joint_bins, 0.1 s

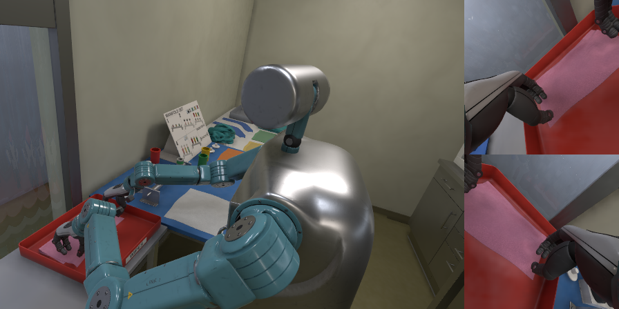R joints 47 18 -50 76 18 -65 41, 595 -134 37, 1 0 -100, 100 4 1, 20, tips 16 32 122, 21 65 124, 5 68 124. L joints 47 10 -53 75 10 -71 51, 580 71 38, 1 0 -100, -100 -4 -1, 28, tips 15 -26 124, 21 -69 125, 4 -69 125. Torso joints 382. Base. Camera 47 558 724, 19 -89 -41, -94 -28 17

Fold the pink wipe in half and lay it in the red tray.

127 127 128 126 127 131 128 82 128 128 128 128 128 128 128 128 128 127 128 128 126 127 131 128 80 128 128 128 128 128 128 128 128 128 128 128 128 128
